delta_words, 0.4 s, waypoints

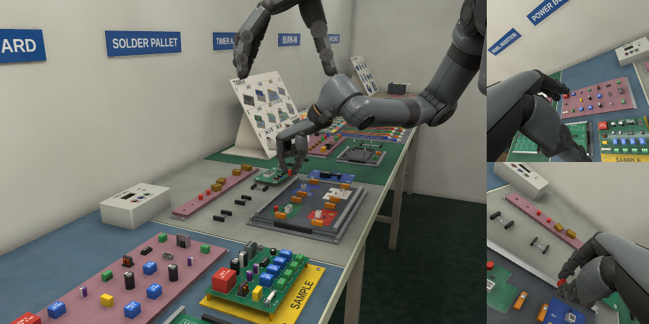R 115 314 961, -4 100 -1, -88 -3 48, 0, tips 16 35 124, 24 56 125, 6 45 64, -13 41 57. L 60 39 567, 0 100 0, 100 0 -3, 96, tips 17 13 122, 29 -106 123, 6 -107 125, -18 -107 121. Base. Camera 401, 0 30 96, 100 1 0

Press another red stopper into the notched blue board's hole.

R right 50 down 40 away 10 cw 8 open 1t502509497i499492497m500499501r500500500 L right 0
